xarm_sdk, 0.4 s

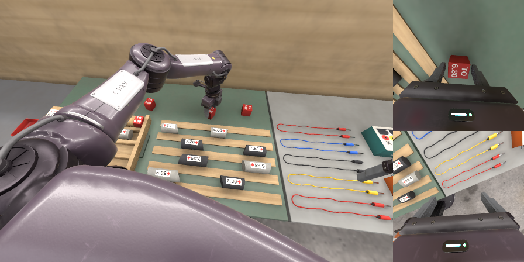R 409 -370 256, 0 0 -100, -1 -100 0, 110. L 623 192 36, 0 0 -100, 98 -19 0, 63. Base. Head 26 57. Camera 120 29 653, 49 24 -84, 43 -90 0
right.set_servo_cartesian([408.8, -369.9, 256.3, -179.9, 0.0, -0.4])
right.set_gripper_position(850)
left.set_servo_cartesian([623.4, 191.9, 35.9, -179.9, 0.1, 78.9])
left.set_gripper_position(486)
base.move(0.0, 0.0, 0.0)
head.move(25.8, 56.9)

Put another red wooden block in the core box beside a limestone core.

right.set_servo_cartesian([408.5, -369.6, 256.5, -180.0, 0.0, -0.4])
left.set_servo_cartesian([623.6, 192.3, 33.1, -180.0, 0.0, 78.9])
base.move(0.0, -0.1, 0.0)
